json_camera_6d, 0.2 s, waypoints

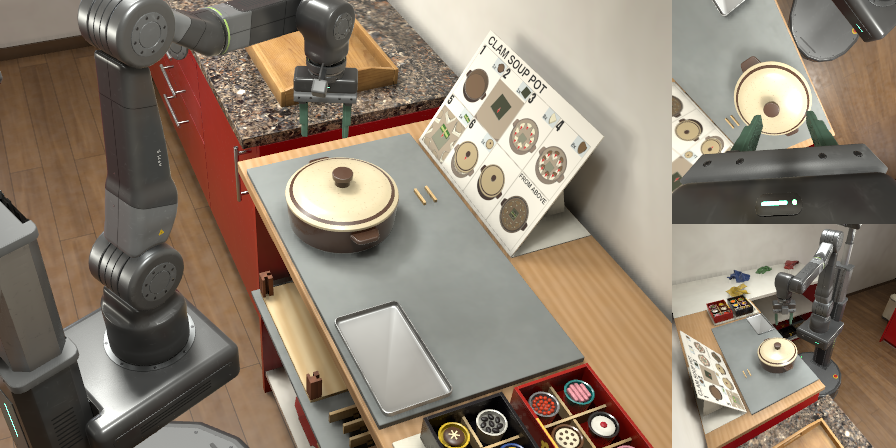R -20 -174 1552, -2 74 67, -100 -4 1, 63. Base. Camera 1179, 2 -74 -67
{"arm": {"position": [-0.020, -0.174, 1.552], "rotation": [-0.032, 0.669, -0.743, -0.999, -0.039, 0.008], "gripper": 0.063}, "base": [0.000, 0.000, 0.000]}

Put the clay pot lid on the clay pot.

{"done": true}
